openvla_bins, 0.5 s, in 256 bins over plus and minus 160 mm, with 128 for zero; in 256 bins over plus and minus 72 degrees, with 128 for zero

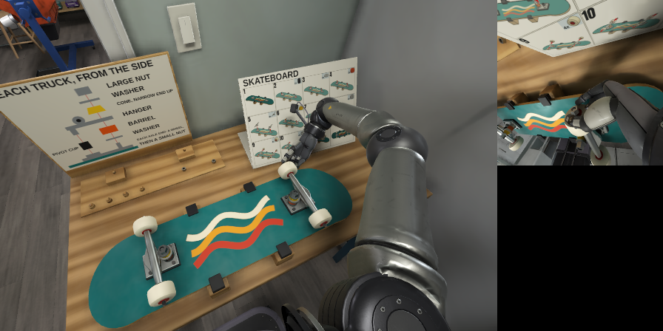R 108 -6 681, -72 61 -32, 12 57 81, 13, tips 12 21 104, 12 58 105, 6 37 62, -8 34 56. Base. Head -25 52. Camera 636, 0 -62 -79

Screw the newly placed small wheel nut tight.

128 129 128 129 130 126 7 128 130 128 129 122 128 128 128 128 128 128 128 128 128 128 128 128
